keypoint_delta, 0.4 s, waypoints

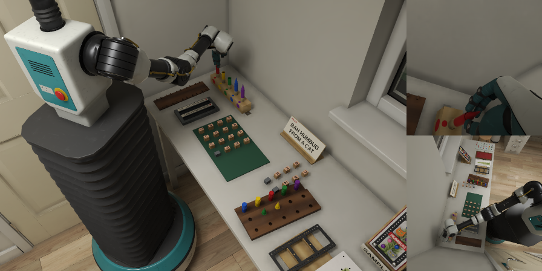R 6 968 1354, 2 100 5, -17 -5 98, 9, tips 15 35 124, 24 59 125, 7 58 125, -10 43 56, -22 41 51. Base. Camera 1850, -5 74 67, 100 7 0

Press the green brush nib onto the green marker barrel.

R503466488504502477497499522t500488500i500512500m500512500r500497507l500498506 B500500500
